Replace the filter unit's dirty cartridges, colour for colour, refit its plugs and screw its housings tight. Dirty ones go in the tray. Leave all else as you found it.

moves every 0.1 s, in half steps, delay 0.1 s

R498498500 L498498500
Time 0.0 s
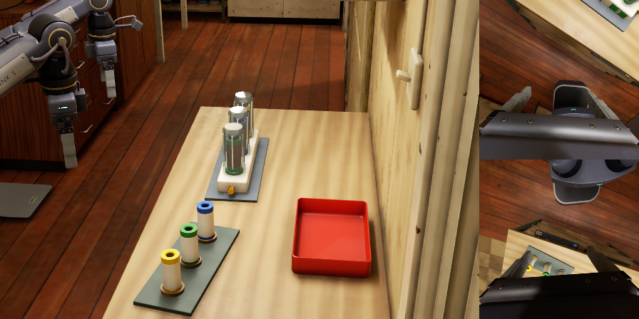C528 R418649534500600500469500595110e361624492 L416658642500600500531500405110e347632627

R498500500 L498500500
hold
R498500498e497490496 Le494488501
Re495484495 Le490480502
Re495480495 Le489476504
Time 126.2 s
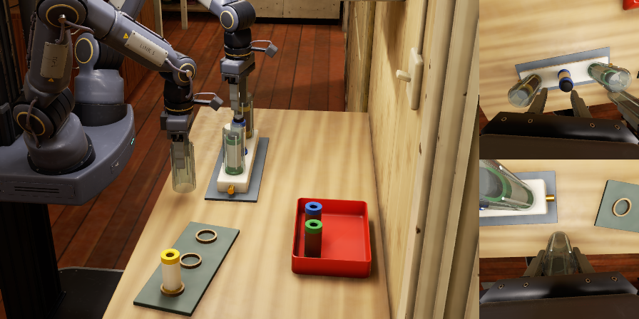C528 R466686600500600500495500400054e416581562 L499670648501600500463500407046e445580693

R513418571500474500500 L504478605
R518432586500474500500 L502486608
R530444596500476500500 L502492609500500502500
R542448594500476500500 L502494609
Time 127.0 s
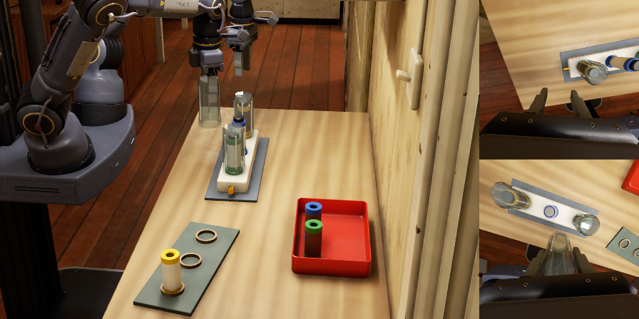C528 R483659633499600500532500405054e431583573 L501665693500600499463499407046e433576716

R575474541502478498500 L504494605
R559492532502480498500 L503494601
R536504518500486498500 L502496587
R513508506 L499496569
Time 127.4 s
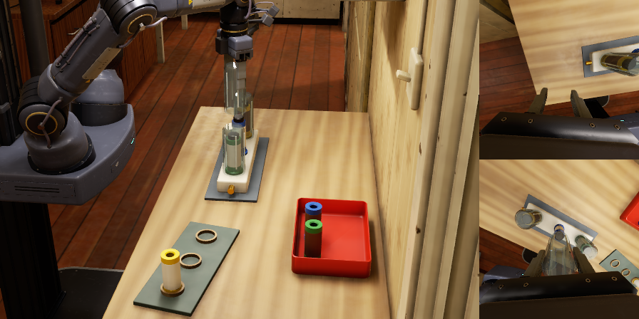C528 R498655641500600500546500411054e444590583 L502665715500600499463499407046e430576721

R500504498500498500500 L500496541
L497496519
hold
L498498500
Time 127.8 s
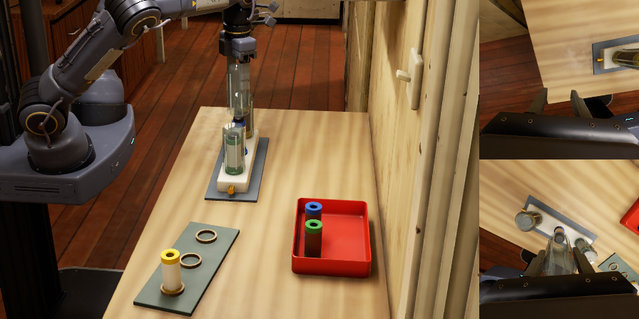C528 R499656641500600500548500412054e446592584 L502664724500600500463499407046e429576724

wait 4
R497498496 L497500496
hold
R497500496
hold
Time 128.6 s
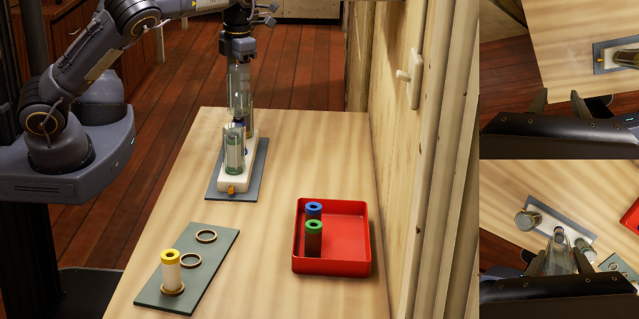C528 R499656641500600500548500412054e446592584 L502665723500600500463500407046e429576724

R498498498
R498498498
R498508500
R498520500
R500542500
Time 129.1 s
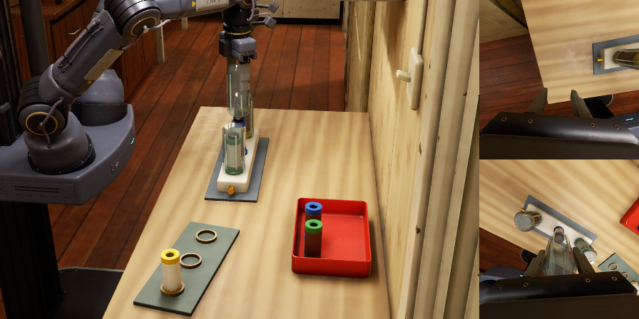C528 R499657641500600500548500412054e446592584 L502665723500600500463500407046e429576724

R500560498
R498572498
R496574499
R498568498
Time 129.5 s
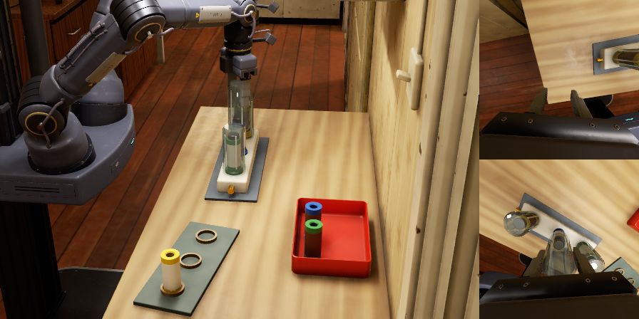C528 R499669641500600500548500412054e449595583 L502665723500600500463500407046e429576724

R498558498
R498540498
R498526498
R498516498
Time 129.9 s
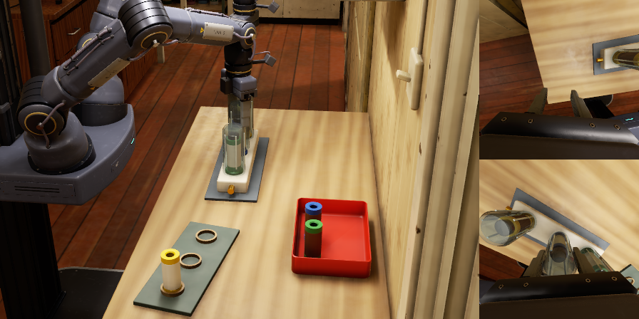C528 R499682641500600500548500412054e452599583 L502665723500600500463500407046e429576724

R498510498502502500500e507510495
R498506498500516498500e504506499
R497506496500536500500
R497506496500568500500
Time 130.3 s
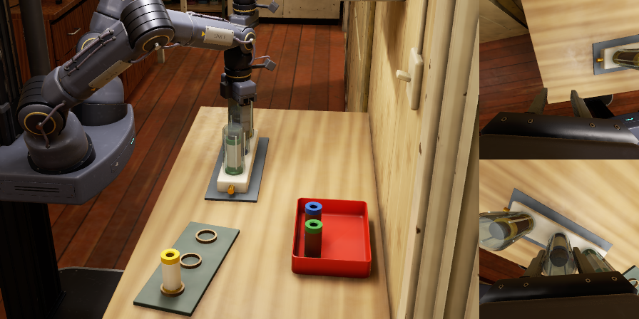C528 R499684641500600500544500410054e453600583 L502665723500600500463500407046e429576724

R497506496500596500500
R497506496500610500500
R497506496500612500500
R497506496500614500500
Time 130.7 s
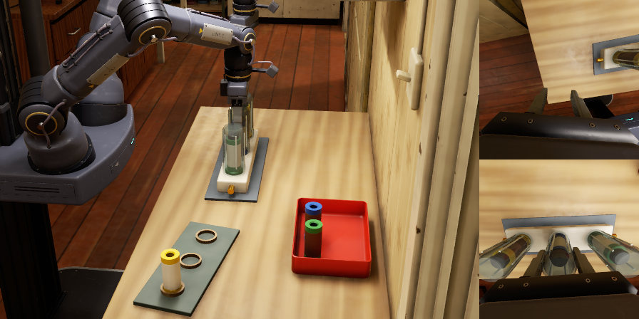C528 R499684641500600500484500401054e451596586 L502665723500600500463500407046e430577724

R497506496500612500500
R497506496500614500500
R497506496498614500500
R497504496498614500500
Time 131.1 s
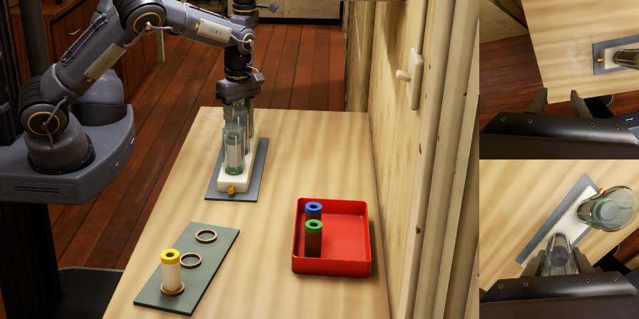C528 R499684641500600500417500444054e448592591 L502665723500600500463500407046e430577724

R497504496498614500500
R497504496498614500500
R497504496498614500500
R497504496498614500500
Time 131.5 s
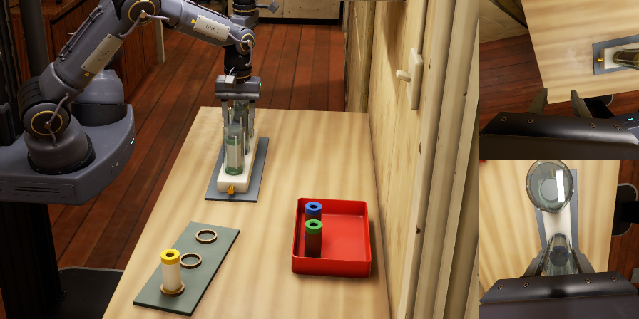C528 R499684641500600500403500522054e445589597 L502665723500600500463500407046e430577724

R497504496500614500500
R497504496500612500500
R497504496500614502500
R497504496500612502500
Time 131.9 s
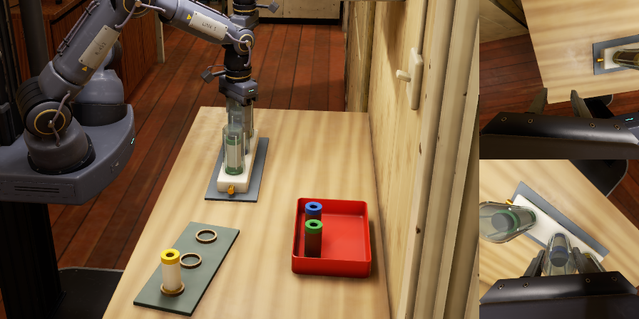C528 R498684641500600500450500587054e442587603 L502665723500600500463500407046e430577724

R497504496500612500500
R497504496500616500500
R499502496500614502500
R499502496500614500500
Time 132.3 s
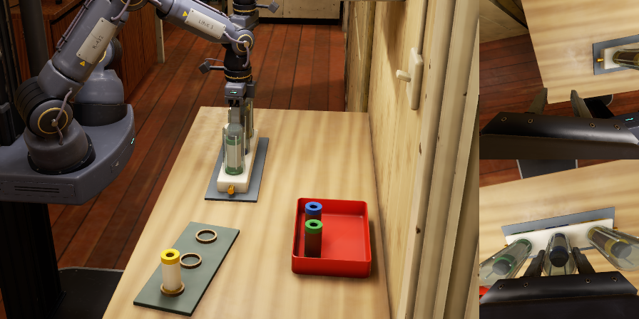C528 R498684641500600500529500596054e439585611 L502665723500600500463500407046e430577724

R499502496500614500500
R499502496500612500500
R499502496500614500500
R497502496500612500500
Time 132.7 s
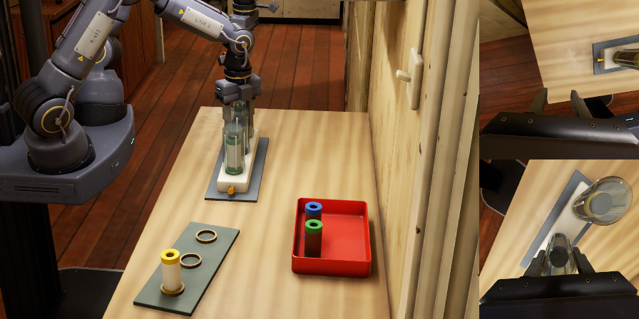C528 R499685641500600500590500544054e436585618 L502665723500600500463500407046e430577724

R497502496500614500500
R497502496500612500500
R497502496500612500500
R497502496500614500500
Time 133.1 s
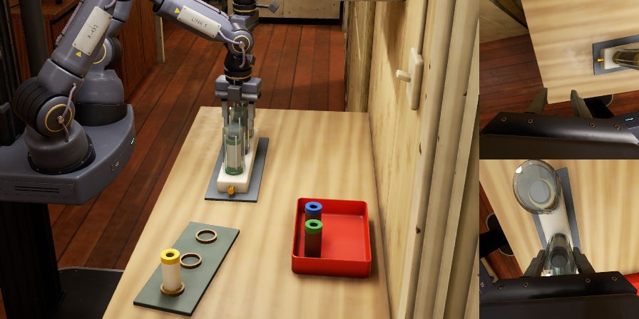C528 R499685641500600500594500465054e433586626 L502665723500600500463500407046e430577724

R497500496500610500500
R497500496500584500500
R497500496500554500500
R497500496500528500500
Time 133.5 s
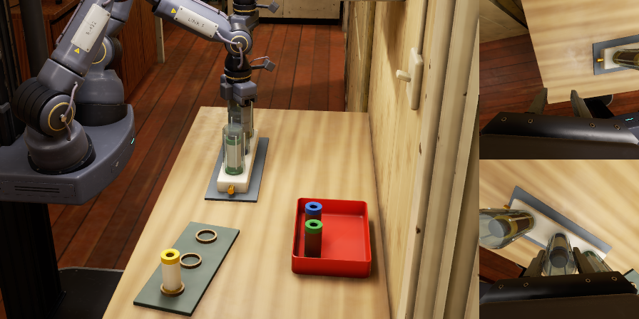C528 R499685641500600500546500411054e430588634 L502665723500600500463500407046e429577724

hold
hold
R497500496500500500515
hold
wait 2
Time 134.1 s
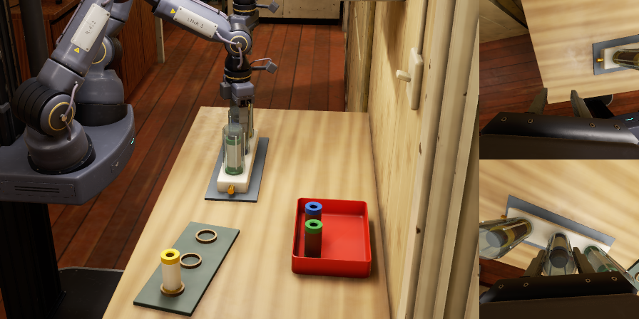C528 R499685641500600500535500406054e430588636 L502665723500600500463500407046e429577724

hold
hold
R498498500500498500500
R498498500500484500500
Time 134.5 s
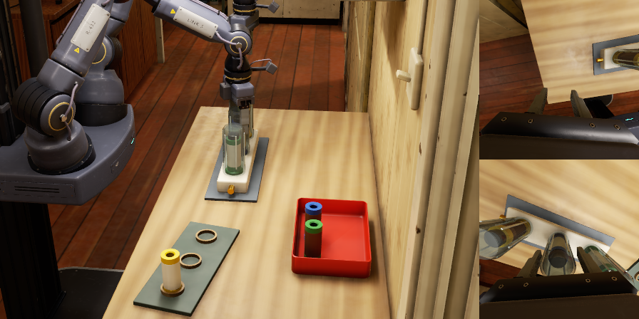C528 R499685641500600500535500406069e430588635 L502665723500600500463500407046e429577724

R498498498500464500500
R498498498500432500500
R498498498502404500500
R498498498502394500500
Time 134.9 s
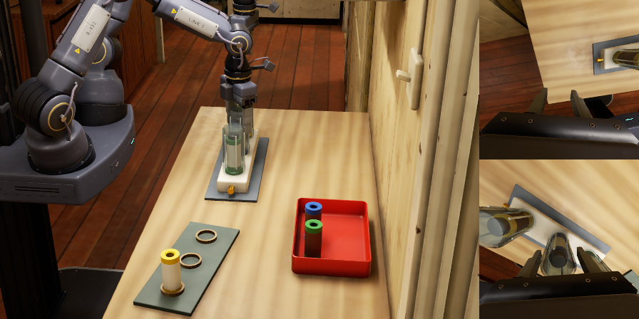C528 R498685641500600500559500419069e431587633 L502665723500600500463500407046e429577724

R498498498500392500500
R498498498500390500500
R500498498502390500500
R498500498502388500500
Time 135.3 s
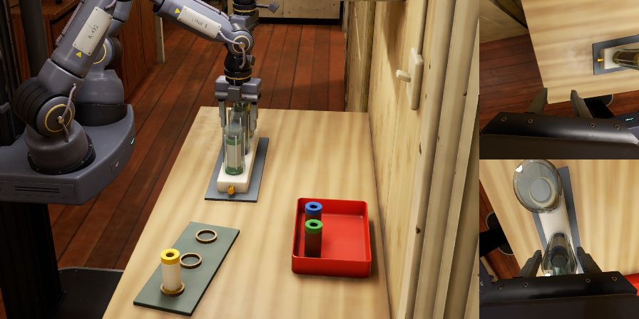C528 R498685641500600500599500486069e434585624 L502665723500600500463500407046e429577724

R498500498500390500500
R498498498500388500500
R498498498500388500500
R498498498500390500500
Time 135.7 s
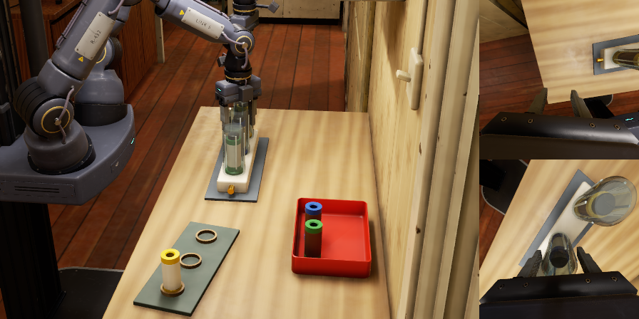C528 R499685641500600500577500563069e437585616 L502665723500600500463500407046e429577724

R498500498500390500500
R498498498502390500500
R498498498502388500500
R498498498500390500500
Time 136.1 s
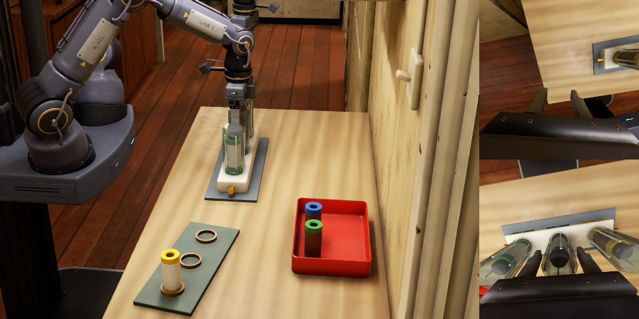C528 R499685641500600500507500600069e440586608 L502665723500600500463500407046e429577724

R498500498500390500500
R498500498500390500500
R498498498500388500500
R498498498500386500500
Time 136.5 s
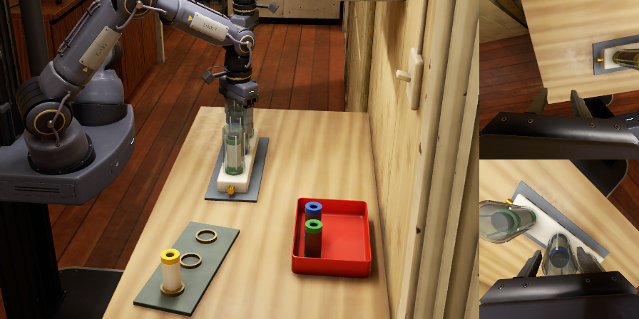C528 R499685641500600500433500574069e443588601 L502665723500600500463500407046e429577724

R498500498500390500500
R498500498500388500500
R498498498500390500500
R498498498502388500500
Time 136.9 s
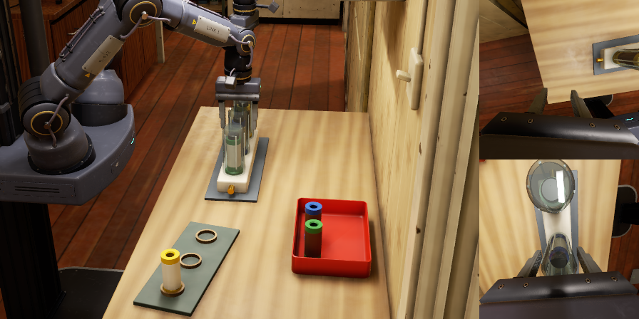C528 R498685641500600499400500501069e446590595 L502665723500600500463500407046e429577724

R498500500502390500500
R498500498500388500500
R498498498500388500500
R500498498500388500500
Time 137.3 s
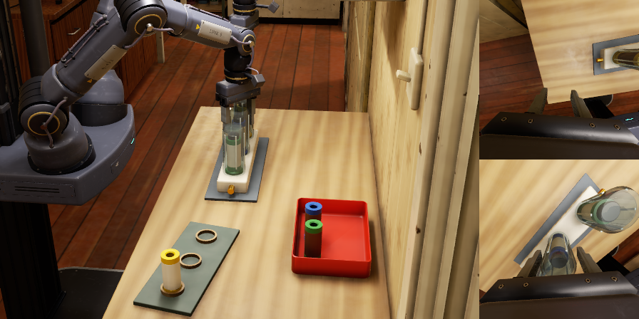C528 R498685641500600500431500428069e449594590 L502665723500600500463500407046e429577724

R498498498500390500500
R498500500502390500500
R498500500502394500460
R498498498500418500460
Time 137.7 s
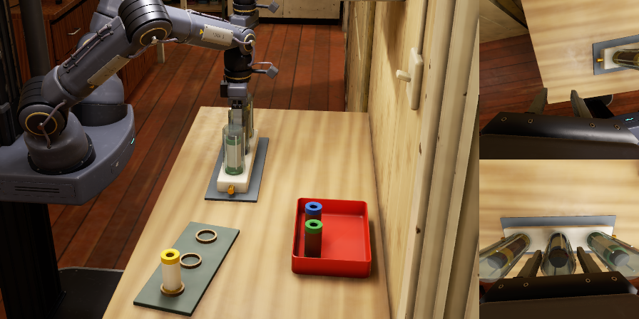C528 R499685641500600500506500400069e452598585 L502665723500600500463500407046e429577724

R498498498500450500460
R498500498500476500460
R500500498500492500460
R500500498500500500490
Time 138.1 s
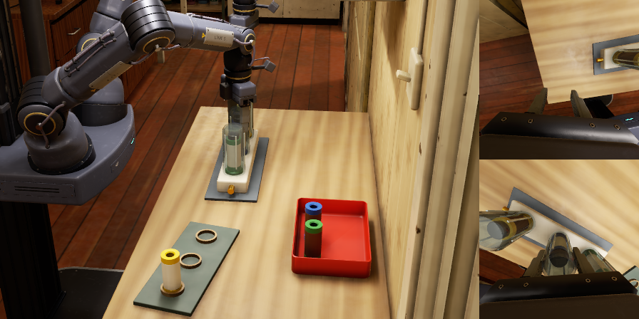C528 R498685641500600500548500412054e453600582 L502665723500600500463500407046e429577724

R500500498500500500490
R500500498500500500490
R500500498500504500500
R500500498500518500500
R500502498500536500500
R500502498500568500500
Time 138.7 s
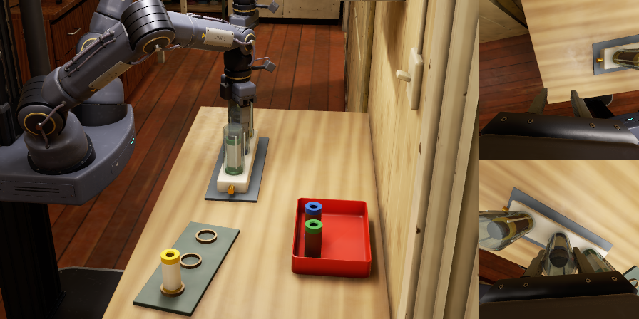C528 R498685641500600500544500410054e453600583 L502665723500600500463500407046e429577724

R500502498500596500500
R499502496500610500500
R499502496500616500500
R499502496500616500500
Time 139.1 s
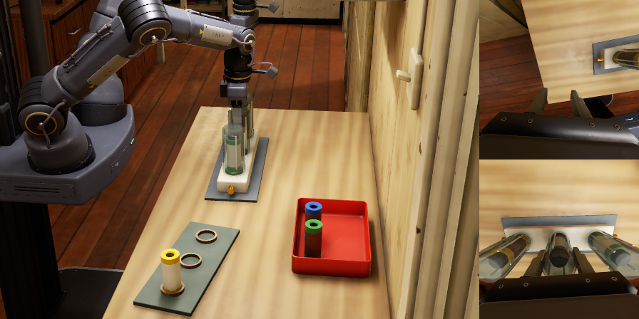C528 R498685641500600500485500401054e451597586 L502665723500600500463500407046e430577724

R499502496498616500500
R499502496498612500500
R499502496498614500500
R499502496498614500500
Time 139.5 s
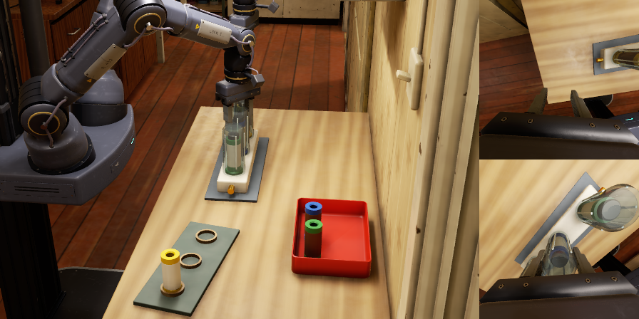C528 R498685641500600500417500444054e448593591 L502665723500600500463500407046e430577724

R499502494498616500500
R497500494498612500500
R497500494498612500500
R497500494498614502500
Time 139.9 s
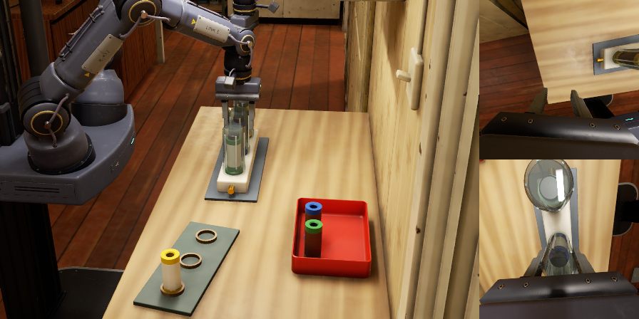C528 R499685641500600500403500522054e445589597 L502665723500600500463500407046e430577724

R497500494498614502500 L498496498
R497500494500612502500
R497500496500614502500
R495500497500616502500
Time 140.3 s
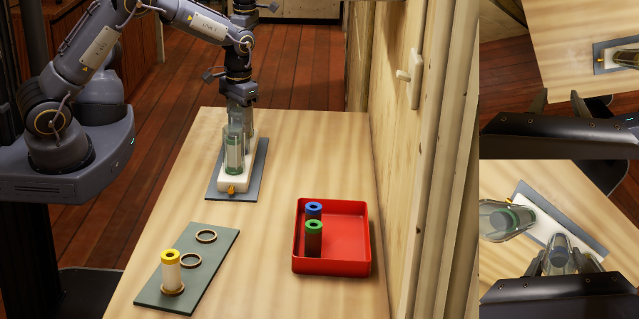C528 R499685641500600500449500586054e442587603 L502664724500600500463500407046e429577724

R495500497500614502500
R495500497500612502500
R495500497500614502500
R495500497500614502500
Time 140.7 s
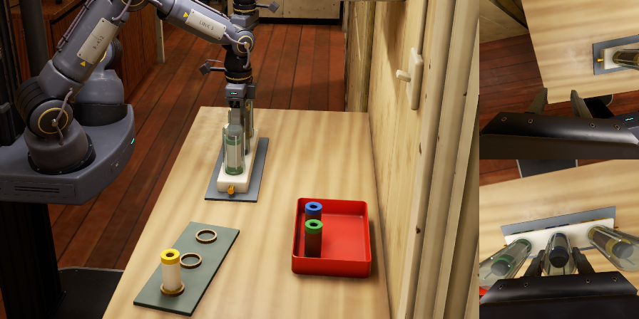C528 R499685641500600500529500596054e439585611 L503664723500600500463500407046e429577724

R496498499500612502500
R498498498502614500500
R498498498502614500500
R498498498500612500500
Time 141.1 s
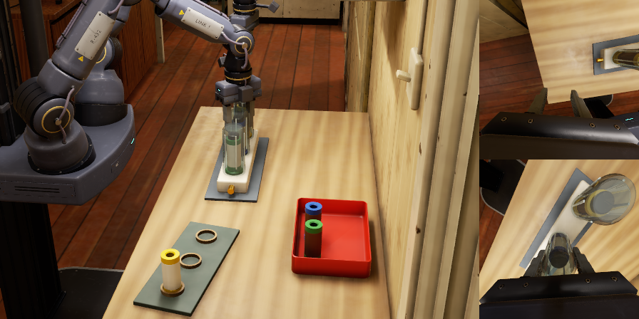C528 R499685641500600500590500544054e436585618 L502664723500600500463500407046e429577724

R498498498502612500500
R498498498500610500500
R498498498500610500500
R500498498500612500500
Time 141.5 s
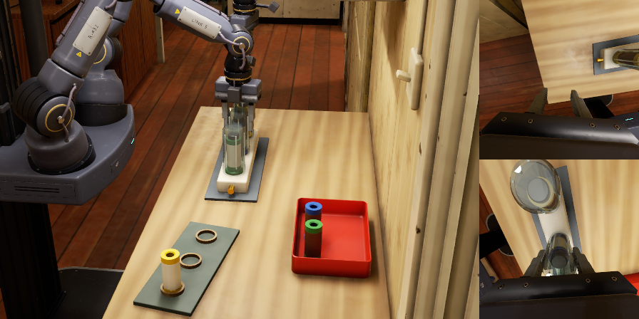C528 R498685641500600500593500464054e433586627 L502664723500600500463500407046e429577724

R500498498500608500500
R500498498500584500500
R500500498500554498500
R499500496500536500500
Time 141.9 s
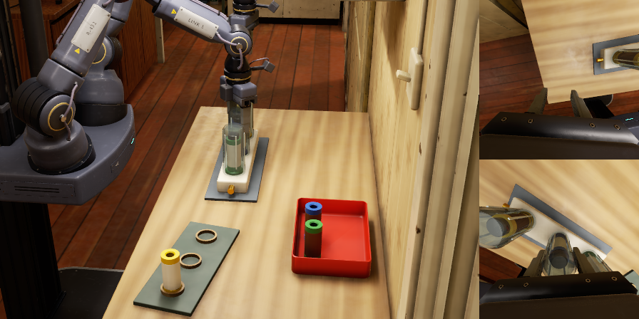C528 R498686641500600500549500413054e431588634 L502664724500600500463500407046e429577724

R497500496500520500500
hold
hold
R497500496500510500517
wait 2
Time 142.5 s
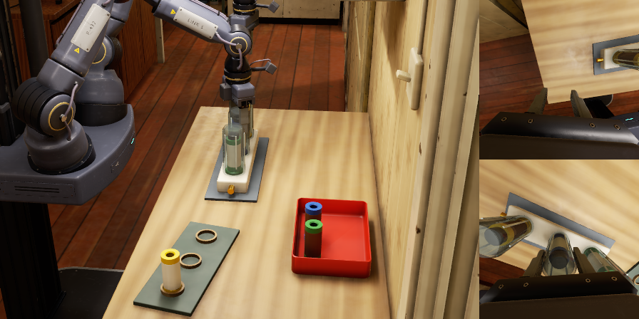C528 R499686641500600500538500408055e430588635 L502664723500600500463500407046e429577724

hold
hold
R498498500
R498492500
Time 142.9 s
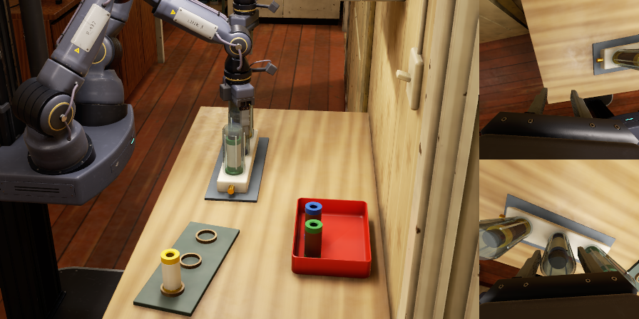C528 R498686641500600500535500406072e430589636 L503664723500600500463500407046e430577724

R498482498
R498464498
R498444498
R498440500
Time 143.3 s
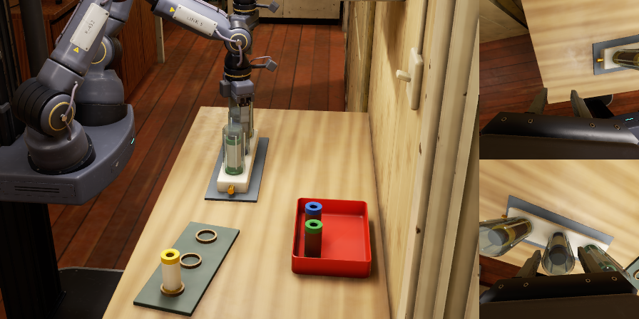C528 R499682641500600500534500406072e429587635 L502664723500600500463500407046e429577724

R498450502500498500500
R501462516500496500500
R504466542500492500500
R503474569500490500500
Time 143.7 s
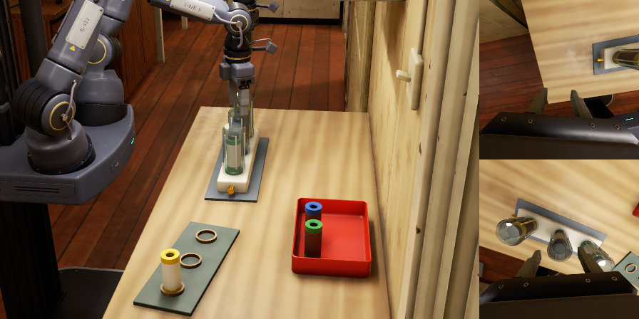C528 R499671642500600500535500407072e426585633 L502664723500600500463500407046e429577724

R504486587500488500500
R506494586500490500500
R506498574500492500500
R503500550502494500500
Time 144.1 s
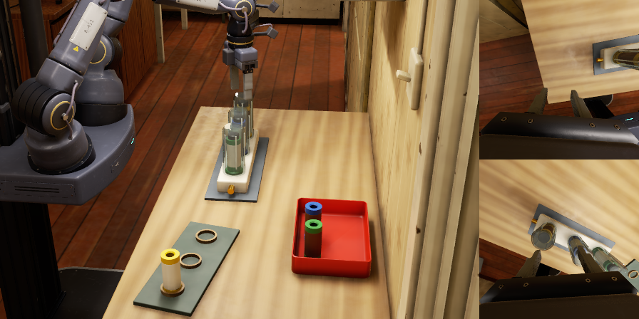C528 R500668659500600500543500410072e427589640 L502664724500600500463500407046e429577724

R499500529502496500500
R498500511
R498498502
hold
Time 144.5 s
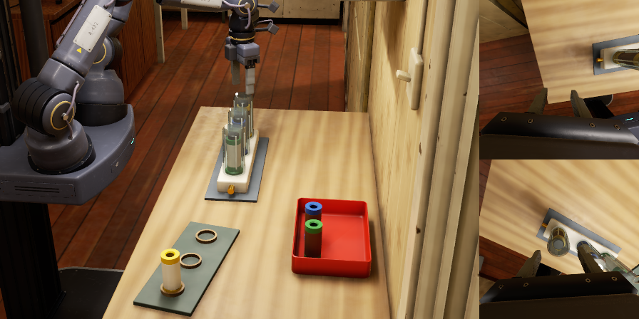C528 R501668667500600500545500411072e428592643 L502664723500600500463500407046e429577724

hold
hold
hold
R500510498
R500526498
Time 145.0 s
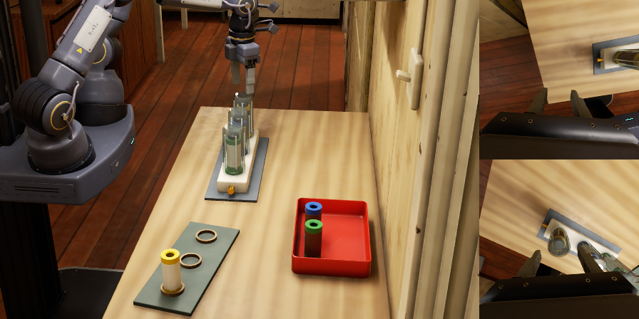C528 R501668667500600500545500411072e428592643 L502664723500600500463500407046e429577724

R500546498
R500560498
R498562498
R498552498
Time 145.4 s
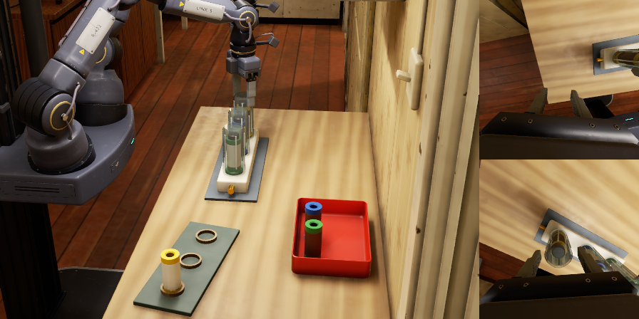C528 R502679667500600500545500411072e430595644 L502664723500600500463500407046e429577724

R498532498
R498518498
hold
hold
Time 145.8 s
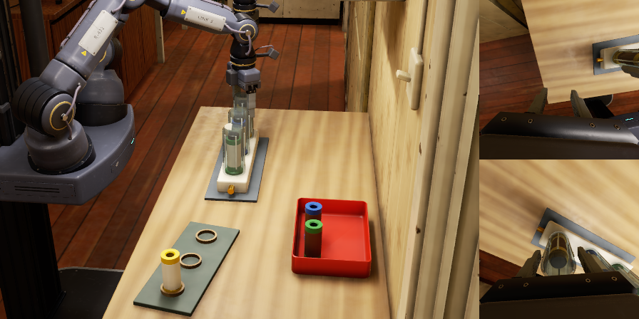C528 R502685667500600500545500411072e432597646 L502664723500600500463500407046e429577724

R498498498500500500460
R498498498500500500460
R498498498500500500460
R498498498500500500460
R497498496500500500460
